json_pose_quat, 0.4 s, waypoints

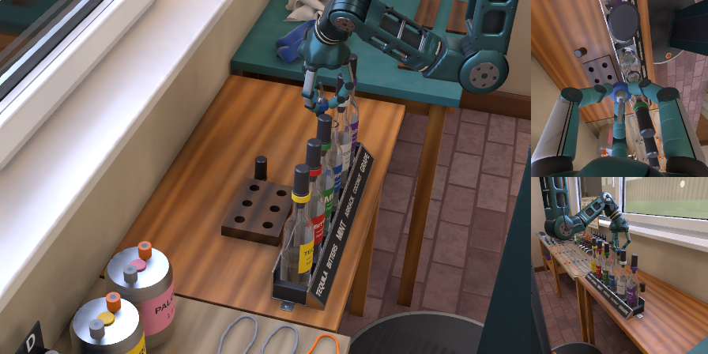R 347 66 268, 1 0 -100, -82 58 -1, 25, tips 0 -20 152, 20 12 151, -17 10 152. Base. Camera -208 1405 1174, 36 -71 -60, -88 -46 3
{"arm": {"position": [0.347, 0.066, 0.268], "rotation": [0.006, -0.459, 0.889, 0.000], "gripper": 0.025, "thumb": [0.000, -0.020, 0.152], "index": [0.020, 0.012, 0.151], "middle": [-0.017, 0.010, 0.152]}, "base": [0.000, 0.000, 0.000]}

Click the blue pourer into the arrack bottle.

{"arm": {"position": [0.322, 0.057, 0.267], "rotation": [0.001, -0.389, 0.921, -0.003], "gripper": 0.010, "thumb": [0.000, 0.006, 0.137], "index": [-0.012, -0.007, 0.128], "middle": [0.016, -0.010, 0.127]}}
